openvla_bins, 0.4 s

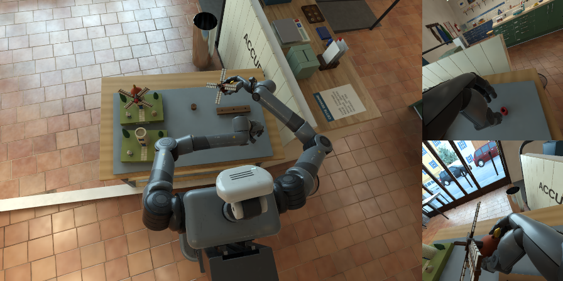R 79 -276 1191, -88 33 35, -7 -81 58, 50, tips 17 12 124, 26 79 125, 6 79 125, -14 42 56. L 234 -23 1223, 3 50 86, -78 55 -29, 32, tips 17 -23 124, 26 -71 125, 6 -71 125, -13 -40 66. Base. Camera 1184, 10 -35 -93

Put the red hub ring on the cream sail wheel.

128 128 128 128 128 128 93 128 128 128 128 128 128 128 128 128 128 128 128 129 134 138 128 128 129 85 128 128 128 128 128 128 128 128 128 128 128 128 128 128 128
